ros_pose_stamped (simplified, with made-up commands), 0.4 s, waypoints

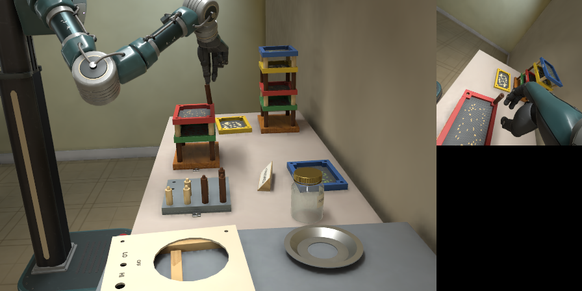R 478 -121 237, 0 0 -100, 31 95 0, 23, tips 15 28 124, 24 67 126, 7 66 125, -10 41 63, -22 40 57. Base. Camera 414 -1373 469, 6 94 -33, 100 -8 -4
pose: {position: {x: 0.4784, y: -0.1208, z: 0.2374}, orientation: {x: -0.159, y: -0.987, z: 0.000, w: 0.001}}
gripper: {position: 0.0232}
thumb: {thumb_x: 0.0146, thumb_y: 0.0281, thumb_z: 0.1241}
index: {index_x: 0.0241, index_y: 0.0665, index_z: 0.1255}
middle: {middle_x: 0.0065, middle_y: 0.0661, middle_z: 0.1255}
ring: {ring_x: -0.0099, ring_y: 0.0408, ring_z: 0.0626}
little: {little_x: -0.0218, little_y: 0.0396, little_z: 0.0569}
base: {forward: 0.0000, left: 0.0000, turn_left: 0.000}

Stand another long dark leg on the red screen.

pose: {position: {x: 0.4781, y: -0.2655, z: 0.1782}, orientation: {x: -0.278, y: -0.960, z: -0.002, w: -0.002}}
gripper: {position: 0.0237}
thumb: {thumb_x: 0.0146, thumb_y: 0.0278, thumb_z: 0.1241}
index: {index_x: 0.0242, index_y: 0.0661, index_z: 0.1255}
middle: {middle_x: 0.0059, middle_y: 0.0661, middle_z: 0.1249}
ring: {ring_x: -0.0099, ring_y: 0.0406, ring_z: 0.0659}
little: {little_x: -0.0207, little_y: 0.0386, little_z: 0.0589}
base: {forward: -0.0001, left: 0.0000, turn_left: 0.000}
